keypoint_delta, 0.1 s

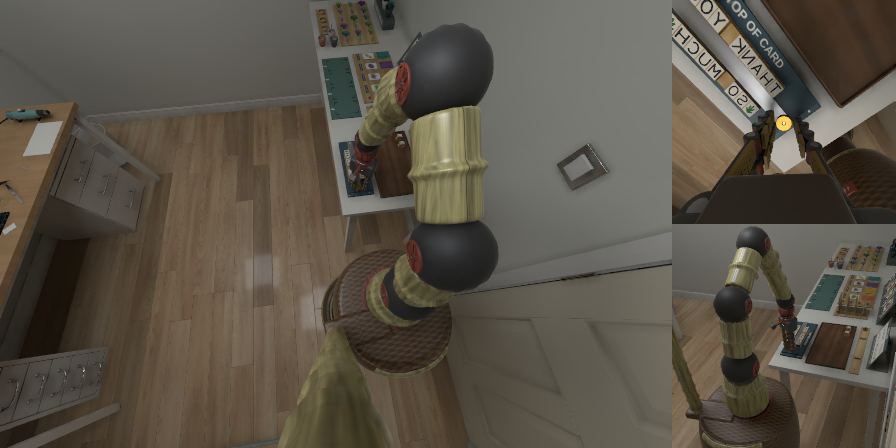R 102 825 501, 0 100 1, 88 0 -48, 30. Base. Camera 873, 0 93 37, 100 0 0

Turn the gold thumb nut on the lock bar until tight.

R501501500492499476505499525 B500500500
